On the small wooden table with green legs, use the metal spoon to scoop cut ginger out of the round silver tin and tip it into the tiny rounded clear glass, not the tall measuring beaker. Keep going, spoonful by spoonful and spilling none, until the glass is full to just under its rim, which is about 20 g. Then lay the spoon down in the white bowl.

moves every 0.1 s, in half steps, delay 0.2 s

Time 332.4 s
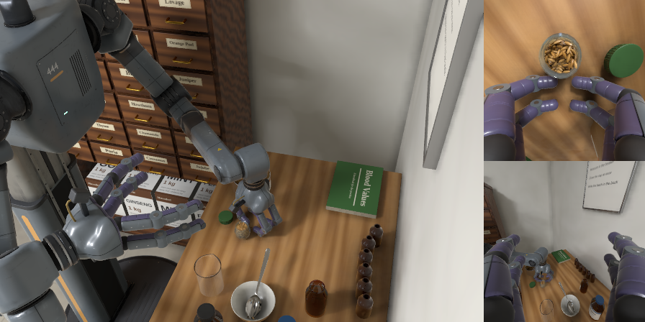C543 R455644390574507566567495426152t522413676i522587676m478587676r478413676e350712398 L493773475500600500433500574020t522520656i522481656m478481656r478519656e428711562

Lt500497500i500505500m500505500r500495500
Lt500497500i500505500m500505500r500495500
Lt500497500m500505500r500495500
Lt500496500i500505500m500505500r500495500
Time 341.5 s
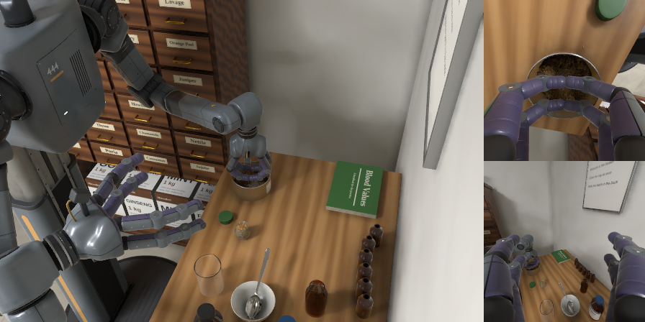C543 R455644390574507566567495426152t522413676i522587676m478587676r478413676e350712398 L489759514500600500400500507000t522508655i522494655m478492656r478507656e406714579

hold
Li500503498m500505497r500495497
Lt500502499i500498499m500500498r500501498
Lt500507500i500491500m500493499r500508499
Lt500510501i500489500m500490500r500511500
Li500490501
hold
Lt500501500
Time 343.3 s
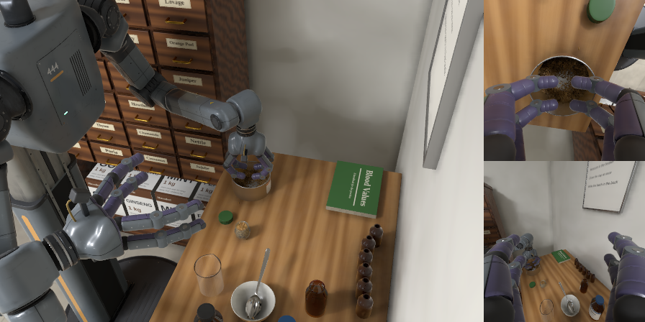C543 R455644390574507566567495426152t522413676i522587676m478587676r478413676e350712398 L489756513500600500401500514019t522519656i522481656m478480656r478519656e408713580

L469490449500526502500
L464496441500528502500
L464506441500530500500
L469516449500528500500
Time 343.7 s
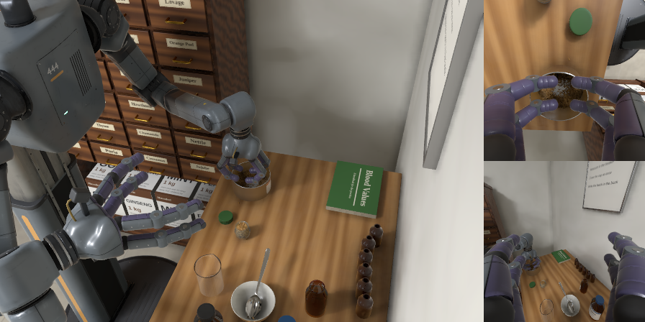C543 R455644390574507566567495426152t522413676i522587676m478587676r478413676e350712398 L484753505500600500405500532020t522519656i522480656m478480656r478520656e410713579

L474522462498524500500
L486520477498514500500
L495518490
L498526498
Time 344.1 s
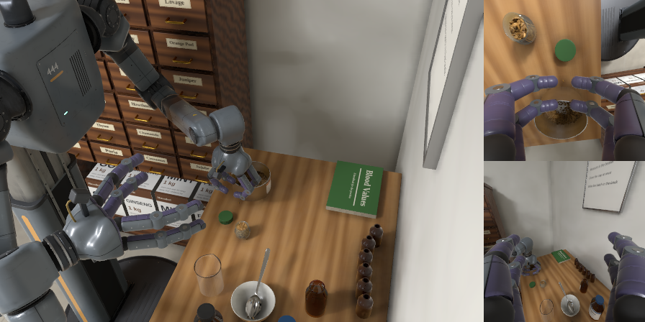C543 R455644390574507566567495426152t522413676i522587676m478587676r478413676e350712398 L477755494500600500414500551020t522519656i522480656m478480656r478520656e412713577

L500536500
L500538502
L500536500
L500532500
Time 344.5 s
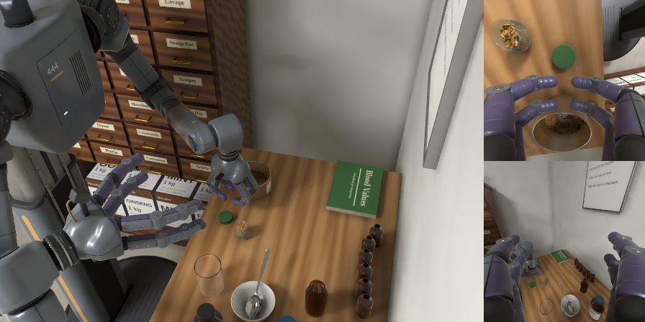C543 R455644390574507566567495426152t522413676i522587676m478587676r478413676e350712398 L476761492500600500415500553020t522519656i522480656m478480656r478520656e411714577

L498528500
L498524500
L500518500
L500508500
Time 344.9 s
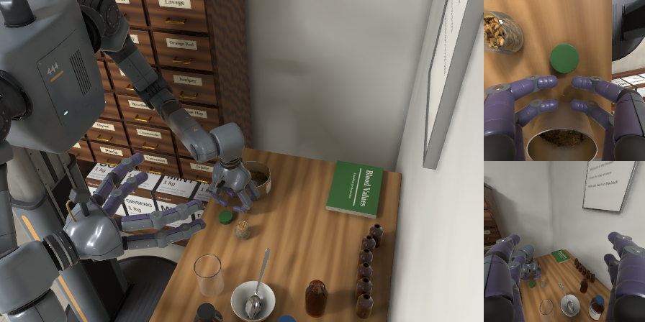C543 R455644390574507566567495426152t522413676i522587676m478587676r478413676e350712398 L476769492500600500415500553020t522519656i522480656m478480656r478520656e410714577

hold
L500500502
hold
hold
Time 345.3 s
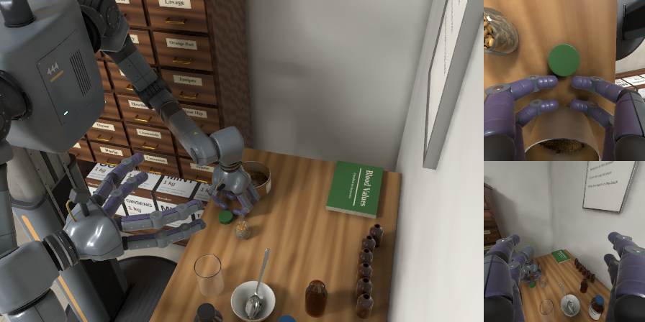C543 R455644390574507566567495426152t522413676i522587676m478587676r478413676e350712398 L476771492500600500415500553020t522519656i522480656m478480656r478520656e410714577

hold
L502504500
L504508500500502500500
L502508500
L500506500
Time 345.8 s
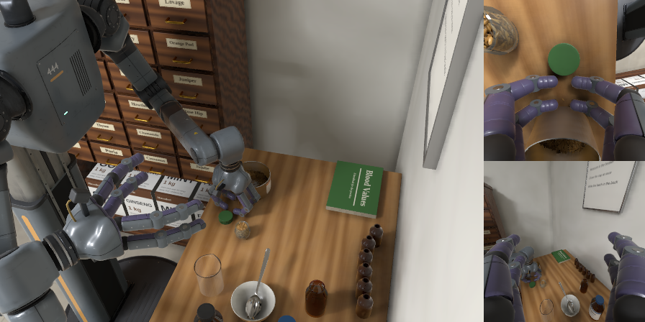C543 R455644390574507566567495426152t522413676i522587676m478587676r478413676e350712398 L476771493500600500415500553020t522519656i522480656m478480656r478520656e410714577

hold
hold
Lt500495500i500505500m500505500r500495500
hold
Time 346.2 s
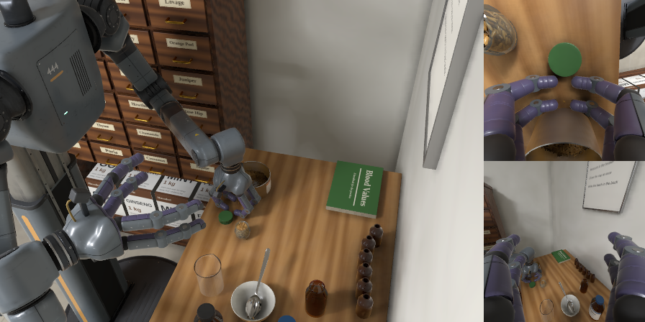C543 R455644390574507566567495426152t522413676i522587676m478587676r478413676e350712398 L476773492500600500416500554020t522519656i522480656m478480656r478520656e410714577

Lt500495500i500505500m500505500r500495500
Lt500497500i500505500m500505500r500495500
Lt500497500i500505500m500505500r500495500
Lt500497500i500505500m500505500r500495500
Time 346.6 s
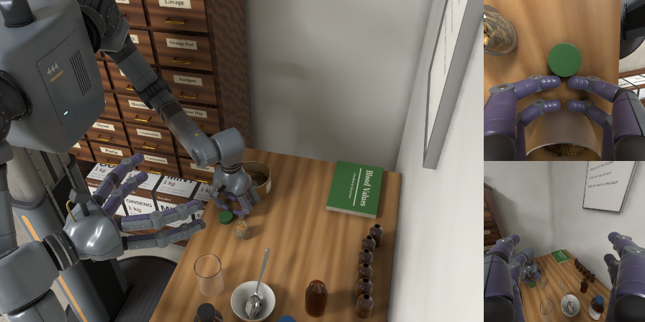C543 R455644390574507566567495426152t522413676i522587676m478587676r478413676e350712398 L476773492500600500416500554010t522514656i522485656m478485656r478515656e410714577

Lt500497500i500505500m500505500r500495500
Lt500496500i500505500m500505500r500495500
Lt500496500i500504500m500504500r500496500
Lt500496500i500504500m500504500r500496500
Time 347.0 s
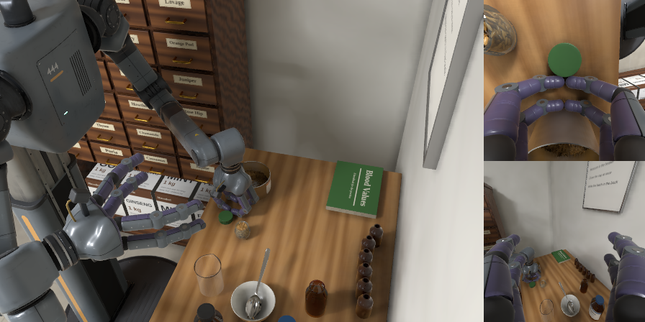C543 R455644390574507566567495426152t522413676i522587676m478587676r478413676e350712398 L476773492500600500416500554000t522511656i522491656m478491656r478509656e410714577

Lt500496500i500505500m500505500r500495500
Lt500495500i500506500m500506500r500494500
Lt500495499i500506499m500506499r500494499
Lt500494498
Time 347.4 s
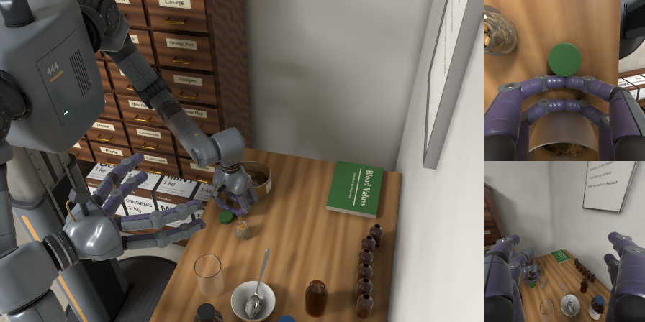C543 R455644390574507566567495426152t522413676i522587676m478587676r478413676e350712398 L476772492500600500416500554000t522508657i522493657m478493657r478507657e410714577

Lt500496497i500506496m500506496r500494496
Lt500495496i500508495m500508495r500492495
hold
Lt500497497i500504497m500504497r500497497
Lr500496497
hold
L500500502t500495497i500506496m500506496r500494496
L500494502m500507496r500493496
L500488500i500507496
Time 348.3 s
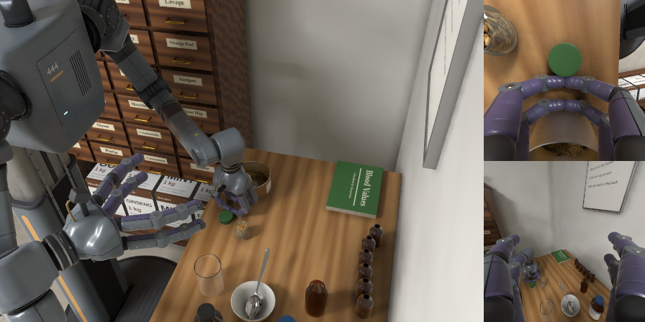C543 R455644390574507566567495426152t522413676i522587676m478587676r478413676e350712398 L476772492500600500416500554000t522507657i522493657m478493657r478507657e410714577

L500484500
L500480500
L500474500
L500470500
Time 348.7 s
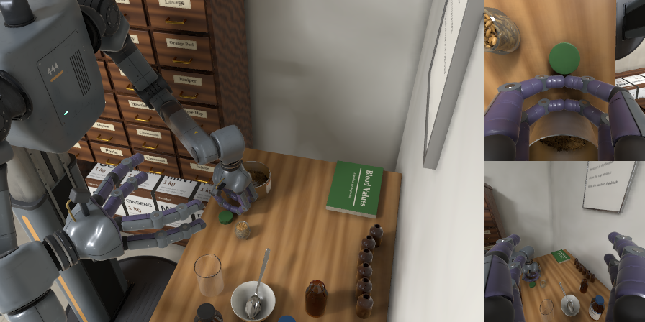C543 R455644390574507566567495426152t522413676i522587676m478587676r478413676e350712398 L476770493500600500416500553000t522507657i522493657m478493657r478507657e410714577

L500466500
L500460500t500497498i500505498m500505498r500495498
L500458500i500504498m500504498r500496498
L500468500t500498498
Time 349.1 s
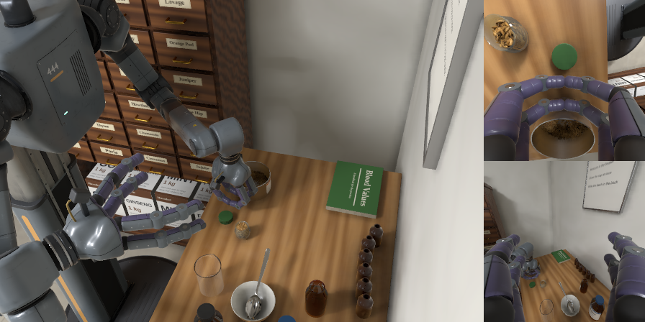C543 R455644390574507566567495426152t522413676i522587676m478587676r478413676e350712398 L476763493500600500416500554000t522507657i522493657m478493657r478507657e411713577

Li500503497m500503497r500496497
Lr500497497
hold
Lr500497498
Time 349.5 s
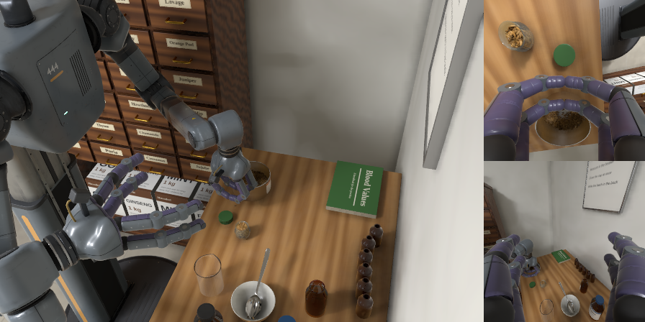C543 R455644390574507566567495426152t522413676i522587676m478587676r478413676e350712398 L476757493500600500415500553000t522508656i522492656m478492656r478507656e412713576

L498498498498500500500t500500499i500502499m500502499r500499499
L495498494496500502500t500506499i500495499m500495499r500505499
L493500493492500505500t500512500i500489500m500489500r500511500
L491502491491500507500t500512500i500487500m500487500r500513500
L489502491489502507500r500509501
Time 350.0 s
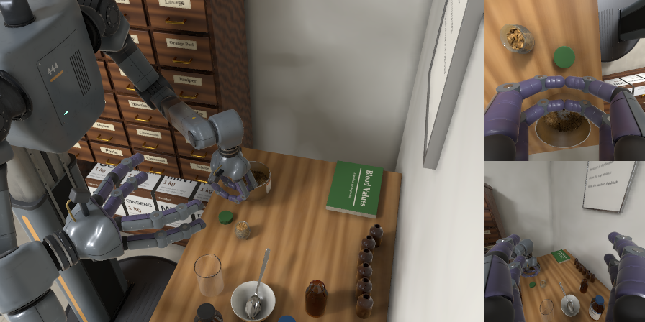C543 R455644390574507566567495426152t522413676i522587676m478587676r478413676e350712398 L476757492499600498416500554001t522511655i522490655m478491655r478510655e412714576

L489504491487502509500t500503500i500496500m500496500
L491504491485502510500m500499500
L493504493483500510500t500499500
L494508497481500512500r500499500
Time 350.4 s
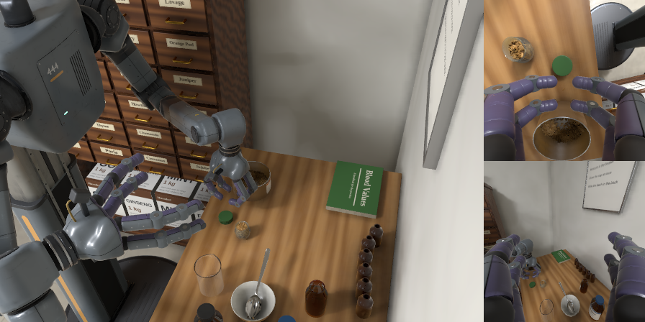C543 R455644390574507566567495426152t522413676i522587676m478587676r478413676e350712398 L473758490493599490416500554022t522521656i522479656m478480656r478520656e409714576

L498512500481502512500i500501500m500501500
L502516504483502512500t500499500
L502520504483502512500
L504522504487502509500i500501500
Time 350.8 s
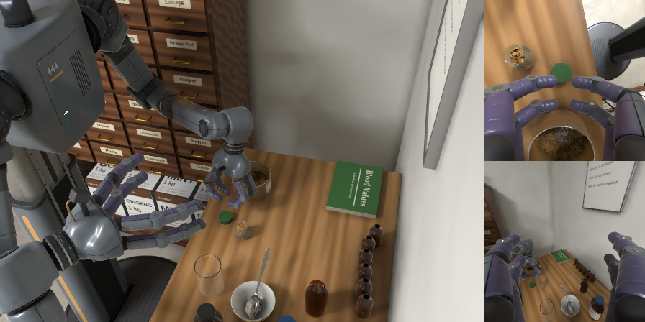C543 R455644390574507566567495426152t522413676i522587676m478587676r478413676e350712398 L472760488484596476417500555021t522520656i522480656m478480656r478520656e406714577

L503526506490500505500
L503526506
L500524504498500500500
L502518502
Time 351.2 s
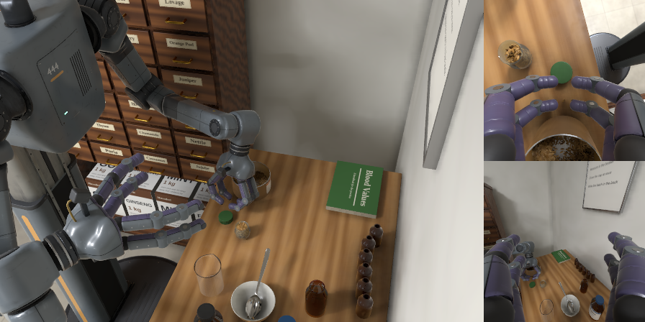C543 R456644390574507566567495426152t522413676i522587676m478587676r478413676e350712398 L473764489478592468417500556019t522519656i522481656m478480656r478519656e404715578

L502514502
L502508502
hold
hold
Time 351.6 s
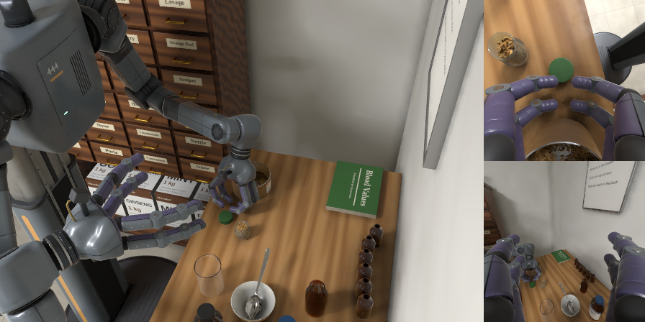C543 R455644390574507566567495426152t522413676i522587676m478587676r478413676e350712398 L473769489478592467417500556019t522519656i522481656m478480656r478519656e403715578

hold
L500502502
L502506504500500502500
L504508502
hold
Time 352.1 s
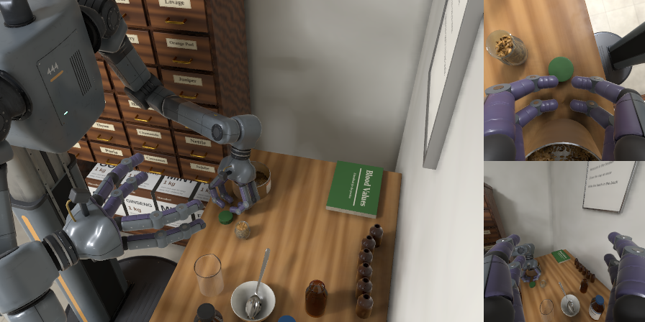C543 R455644390574507566567495426152t522413676i522587676m478587676r478413676e350712398 L473769489478592467417500556019t522519656i522481656m478480656r478519656e403715579

hold
hold
Lt500495500i500505500m500504500r500495500
hold
Li500505500m500504500
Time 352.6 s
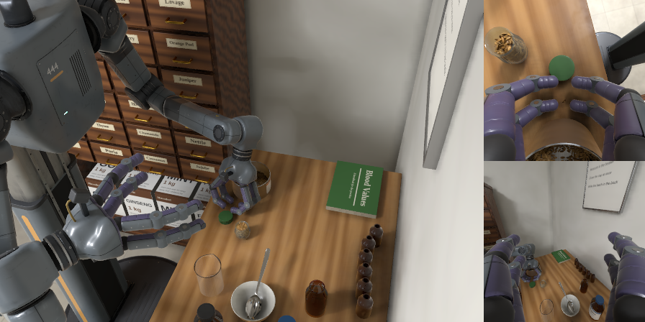C543 R455644390574507566567495426152t522413676i522587676m478587676r478413676e350712398 L473770490477592467417499556019t522519656i522481656m478481655r478519656e404715578

Lt500497500i500505500m500504500r500495500
Lt500497500i500505500m500504501r500496501
Lt500497500i500505500m500504501r500496501
Lt500496500i500505500m500504501r500496501
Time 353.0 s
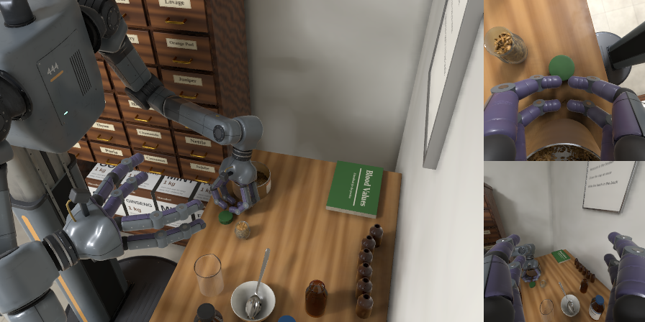C543 R455644390574507566567495426152t522413676i522587676m478587676r478413676e350712398 L473770490477592467417499556007t522514656i522487656m478486655r478513655e404715578

Lt500496500i500505500m500505500r500495500
Lt500496500m500505500r500495500
Lt500496500m500505500
Lt500498499i500504498m500503499r500497499
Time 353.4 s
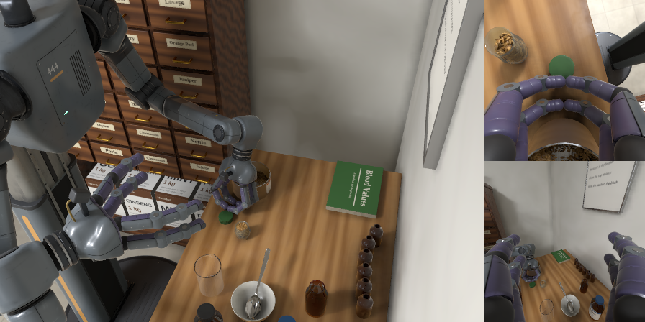C543 R455644390574507566567495426152t522413676i522587676m478587676r478413676e350712398 L473770490477592467417499556000t522509656i522492656m478491656r478508656e404715578

Lt500497497i500506496m500505497r500495497
L498504500t500497497i500507496m500505497r500494497
hold
L500500500
L500496500
L498490500
L498484498
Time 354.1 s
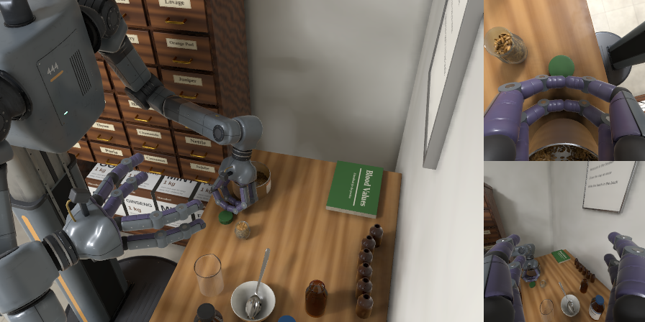C543 R455644390574507566567495426152t522413676i522587676m478587676r478413676e350712398 L473770490477592467417499556000t522508656i522493656m478492655r478507656e404715578

L498482498
L500478498
L500482498
Lt500499499i500503498m500502498r500497498
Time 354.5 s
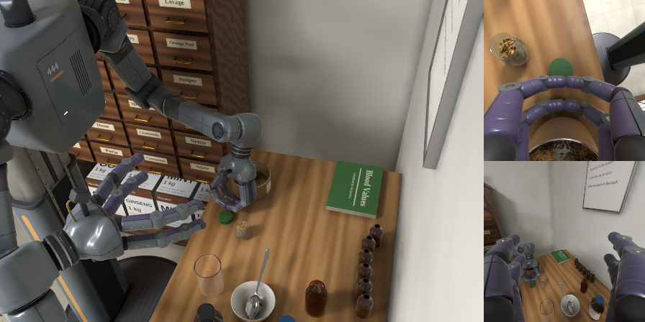C543 R455644390574507566567495426152t522413676i522587676m478587676r478413676e350712398 L473768489477592467417499556000t522508656i522493656m478492656r478507656e404714578

hold
Lr500498498
hold
L500494500502498500500
L500482500504494498500t500499499i500502499m500502499
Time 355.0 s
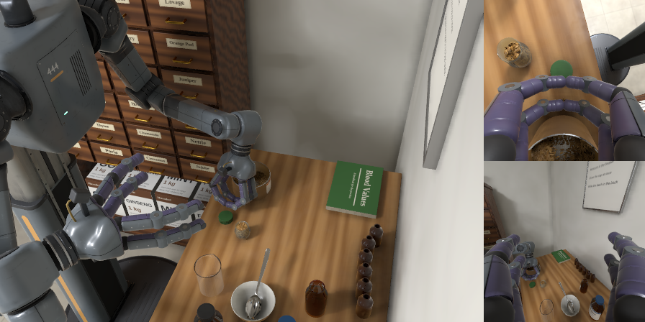C543 R455644390574507566567495426152t522413676i522587676m478587676r478413676e350712398 L473765489477592467417499556000t522509656i522493656m478491655r478507656e404714578

L500470500506490497500r500498499
L500462502510488497500
L502460504514486495500
L505462506516482494500
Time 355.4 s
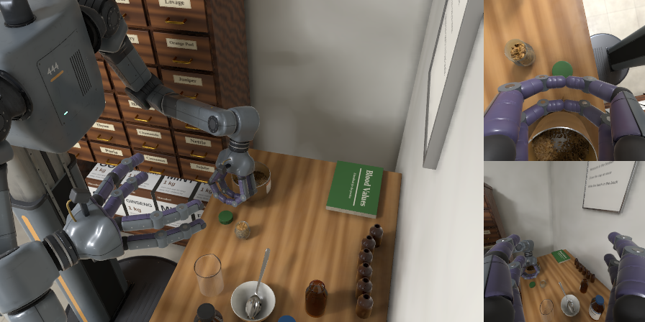C543 R455644390574507566567495426152t522413676i522587676m478587676r478413676e350712398 L473760489480593469414499551000t522509656i522493656m478491655r478507655e404715578

L514468523517478494500
L529476547519474494500
L541486564521472494500
L545496570523472492500t500499499
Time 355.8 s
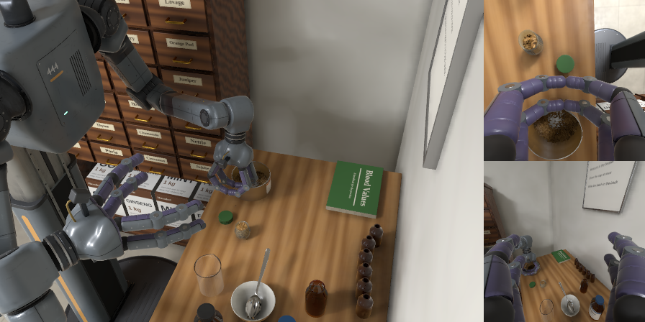C543 R455644390574507566567495426152t522413676i522587676m478587676r478413676e350712398 L475753492487597477408498540000t522509656i522493656m478491655r478507655e405715578

L543504564521474492500
L536510553519476494500
L526516538516482494500
L517520524512488495500
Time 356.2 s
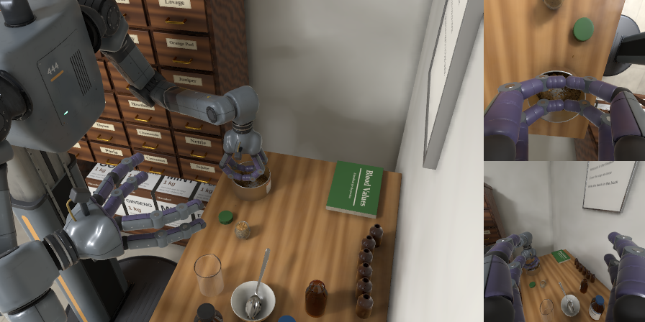C543 R455644390574507566567495426152t522413676i522587676m478587676r478413676e350712398 L485752508497600493401498517000t522510656i522493656m478491655r478507655e407713580

L508524515508492497500m500501499r500499499
L503524508
L500520504
hold
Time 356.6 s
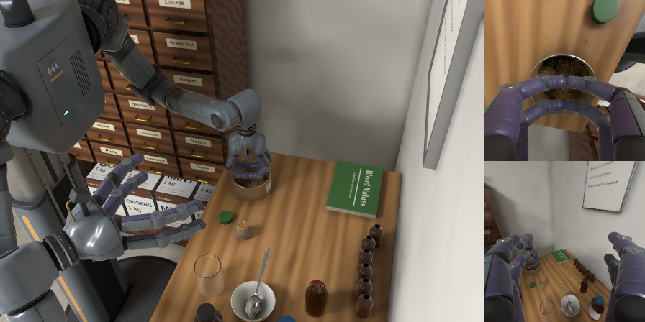C543 R455644390574507566567495426152t522413676i522587676m478587676r478413676e350712398 L489757513500600500400500508000t522510656i522493656m478491655r478508655e408713581

hold
Lm500502499r500498499
hold
Lt500500499i500500499m500501499r500499499
Lt500504500i500495500m500496500r500505500
Lt500509501i500489501m500491501r500510501
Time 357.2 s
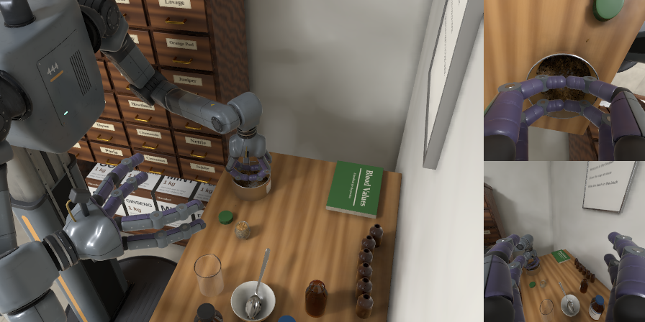C543 R455644390574507566567495426152t522413676i522587676m478587676r478413676e350712398 L489759514500600500400500508000t522510656i522493656m478491655r478508655e407713581

Lt500510501i500487501m500490501r500512501
Lt500506500i500491500r500508501
Lr500504500
Li500499500m500499500r500501500
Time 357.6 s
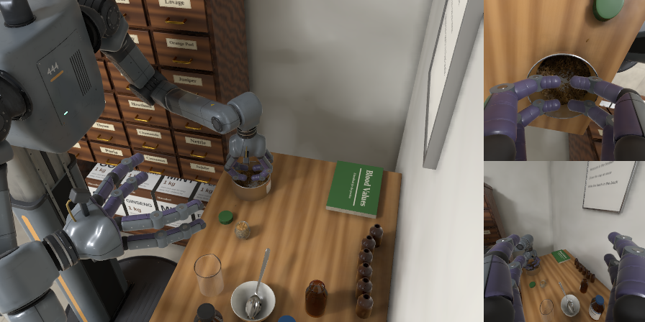C543 R455644390574507566567495426152t522413676i522587676m478587676r478413676e350712398 L489759514500600500400500508017t522519656i522483656m478483656r478517656e407713581

hold
Lt500499500
Li500501500r500499500
Lm500501500
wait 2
L500494498500504500500
L500488496500508500500
L497484494500512500500
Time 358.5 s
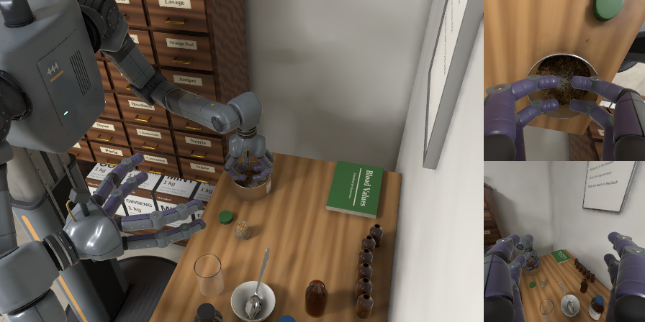C543 R455644390574507566567495426152t522413676i522587676m478587676r478413676e350712398 L489759514500600500400500508018t522519656i522481656m478482656r478518656e407713581

L493482493500514500500
L490482485500518500500
L486484477500520500500
L476486462500524500500
